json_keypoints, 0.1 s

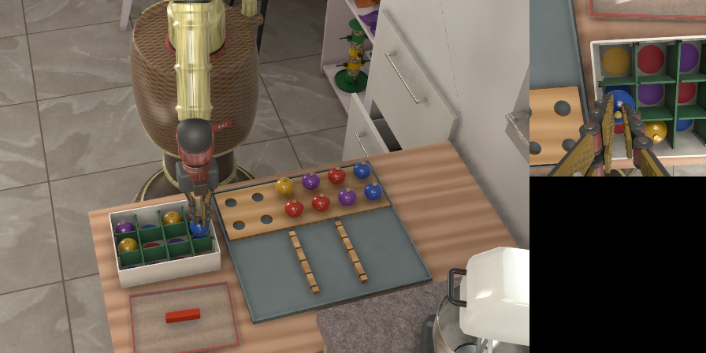R 566 -217 109, -1 1 -100, -20 -98 0, 9. Base. Camera 1717 -641 1557, -61 31 -73, 43 90 3
{"arm": {"points": [567.1, -217.7, 229.0, 569.2, -202.5, 109.1, 563.4, -231.3, 109.0]}, "base": [0.0, 0.0, 0.000]}

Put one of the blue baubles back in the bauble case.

{"arm": {"points": [567.0, -217.5, 202.0, 569.5, -203.8, 82.1, 564.1, -230.2, 82.0]}, "base": [0.1, 0.1, 0.000]}
